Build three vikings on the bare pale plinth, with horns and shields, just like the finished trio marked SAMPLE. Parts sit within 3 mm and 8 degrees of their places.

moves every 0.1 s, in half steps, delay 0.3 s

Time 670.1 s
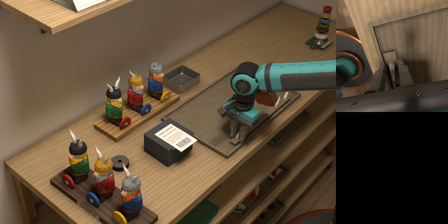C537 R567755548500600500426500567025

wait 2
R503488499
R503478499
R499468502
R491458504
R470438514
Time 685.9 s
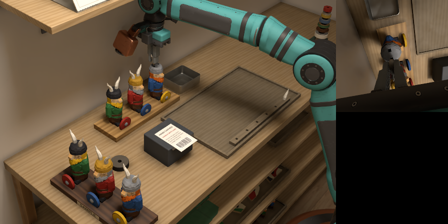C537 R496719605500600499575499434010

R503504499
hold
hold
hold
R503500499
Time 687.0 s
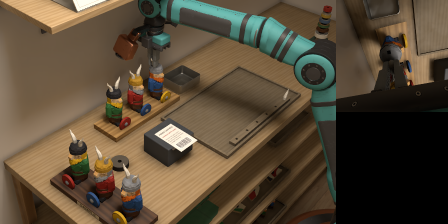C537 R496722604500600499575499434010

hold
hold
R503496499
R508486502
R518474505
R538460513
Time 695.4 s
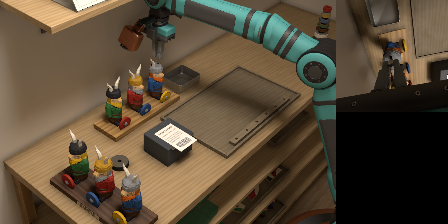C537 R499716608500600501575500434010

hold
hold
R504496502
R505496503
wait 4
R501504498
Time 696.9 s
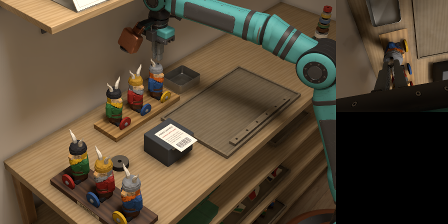C537 R499718609500600501575501434010

R503506499
R504504500
hold
hold
hold
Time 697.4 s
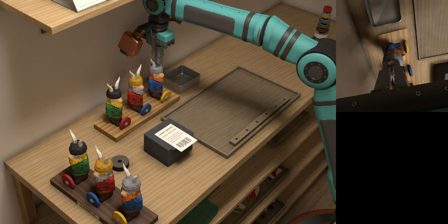C537 R499721609500600501575501434010

R503500499
R503504499
R503506499
R502506501
hold
R502500501500500500523
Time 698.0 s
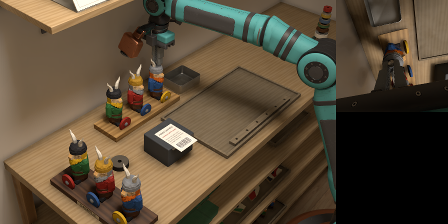C537 R499722609500600501575501434010

R503498499
hold
hold
R505494503
R516484513
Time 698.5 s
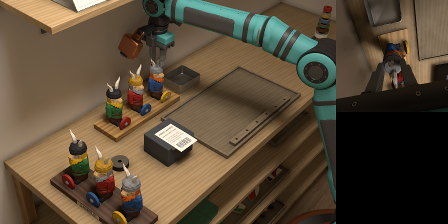C537 R499723609500600501575500434033

R530472524
R554456543
R577444557
R606448560
R627456551500500500540
R635474530500500500540
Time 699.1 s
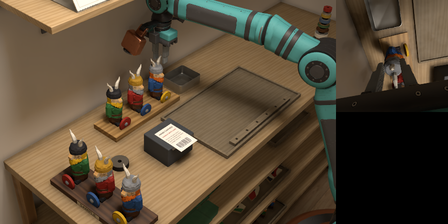C537 R504718613500600500575500434033

R627486510500500500540
R602494498500500500540
R576498491500500500537
R546498494
hold
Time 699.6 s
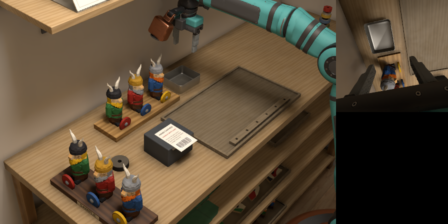C537 R528712621499600500575501434083

hold
hold
hold
hold
hold
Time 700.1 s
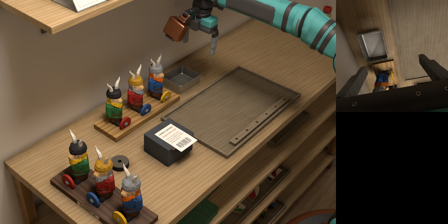C537 R536712620499600500575501434110

hold
hold
R502498496
hold
hold
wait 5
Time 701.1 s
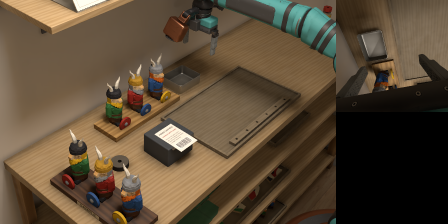C537 R536712620499600500575501434110

hold
hold
hold
hold
hold
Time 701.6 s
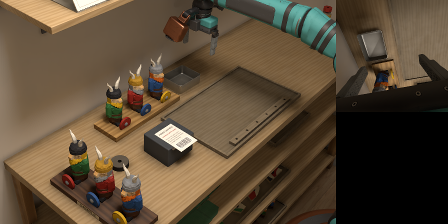C537 R536712620499600500575501434110

done
